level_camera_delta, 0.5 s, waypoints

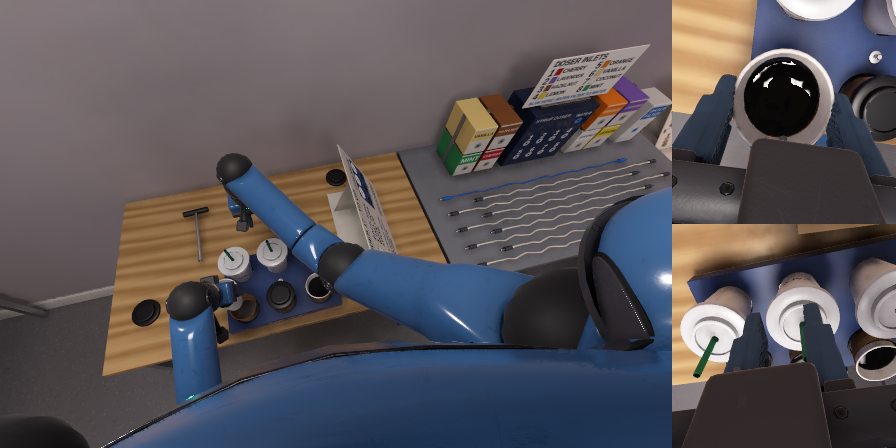R -223 714 422, -2 100 3, 97 1 25, 30. L -293 754 222, -9 94 34, 97 1 24, 70. Base. Head -14 60. Camera 950, 0 87 50, 100 0 0

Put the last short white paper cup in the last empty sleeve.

R584513577500500500500 L519507494500500499499 B500500500
